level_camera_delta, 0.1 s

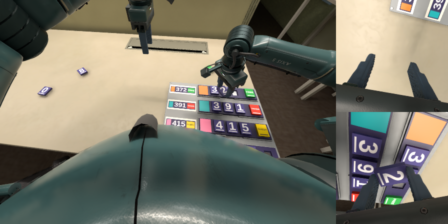R 233 370 344, 23 97 10, -37 -1 93, 48. L -76 241 445, 0 100 1, -12 1 -99, 58. Base. Head -8 58. Camera 448, 0 85 53, 100 0 0

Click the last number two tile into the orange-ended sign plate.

R526500512500519499490 L500500500 B500500500
